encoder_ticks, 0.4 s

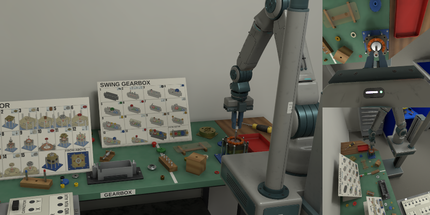R joints -2 24 6 128 -6 28 12, 446 46 163, 0 -1 -100, 1 -100 1, 14. Torso joints 598. Base. Camera -1018 715 846, 91 -21 -36, -22 -97 2
2025,2327,2114,3502,1980,2366,2187,14,598,0,0,2048

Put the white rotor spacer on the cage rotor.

2023,2340,2111,3503,1977,2352,2189,8,598,0,0,2048
